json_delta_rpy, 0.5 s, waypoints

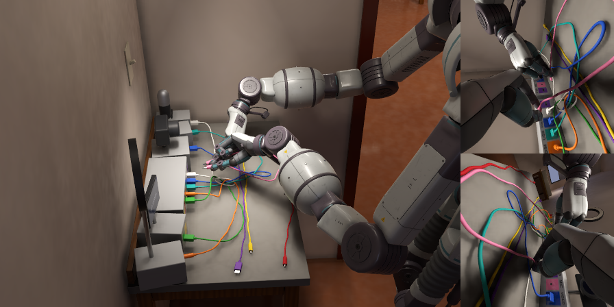R 718 -184 28, 57 27 -78, -24 96 16, 0, tips 20 49 153, 24 69 156, 9 55 83. L 695 -65 86, 78 32 -53, -44 89 -11, 0, tips 19 -44 153, 24 -70 155, 9 -55 83. Base. Camera 327 1274 1084, 19 -80 -57, -98 -21 -4

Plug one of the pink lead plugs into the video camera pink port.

{"right": {"position": {"x": 4.9, "y": 1.4, "z": -2.6}, "rotation": {"roll": -0.3, "pitch": 0.3, "yaw": 0.2}, "thumb": {"thumb_x": 1.9, "thumb_y": 6.2, "thumb_z": -1.9}, "index": {"index_x": 0.8, "index_y": -6.3, "index_z": -1.8}, "middle": {"middle_x": 0.0, "middle_y": 0.0, "middle_z": 0.2}}, "left": {"position": {"x": -0.3, "y": 0.1, "z": -0.6}, "rotation": {"roll": 0.0, "pitch": 0.0, "yaw": 0.1}, "thumb": {"thumb_x": 1.4, "thumb_y": -6.6, "thumb_z": -1.7}, "index": {"index_x": 0.9, "index_y": 6.1, "index_z": -1.7}, "middle": {"middle_x": 0.0, "middle_y": 0.0, "middle_z": -0.1}}}
